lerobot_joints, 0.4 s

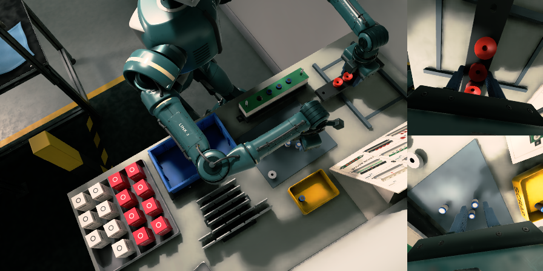R joints 82 33 -81 89 83 -94 15, 506 -146 56, 0 0 -100, 64 -77 0, 36. L joints 88 23 -91 64 89 -88 96, 582 149 52, 0 0 -100, 82 -57 0, 48. Torso joints 355. Base. Camera 479 -546 1028, -26 28 -92, 89 43 -13
{"right_j1.pos": 81.9, "right_j2.pos": 32.7, "right_j3.pos": -81.4, "right_j4.pos": 88.6, "right_j5.pos": 83.1, "right_j6.pos": -94.2, "right_j7.pos": 15.2, "right_grip.pos": 33, "left_j1.pos": 88.3, "left_j2.pos": 22.8, "left_j3.pos": -90.7, "left_j4.pos": 64.0, "left_j5.pos": 88.9, "left_j6.pos": -88.2, "left_j7.pos": 96.5, "left_grip.pos": 43, "t1.pos": 355.3, "forward.pos": 0.0, "left.pos": 0.0, "turn_left.pos": 0.0}

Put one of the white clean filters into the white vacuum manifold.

{"right_j1.pos": 81.2, "right_j2.pos": 32.8, "right_j3.pos": -81.6, "right_j4.pos": 88.7, "right_j5.pos": 82.6, "right_j6.pos": -93.6, "right_j7.pos": 15.1, "right_grip.pos": 33, "left_j1.pos": 88.4, "left_j2.pos": 22.9, "left_j3.pos": -90.6, "left_j4.pos": 64.1, "left_j5.pos": 89.0, "left_j6.pos": -88.3, "left_j7.pos": 96.5, "left_grip.pos": 34, "t1.pos": 355.3, "forward.pos": -0.2, "left.pos": 0.0, "turn_left.pos": 0.0}
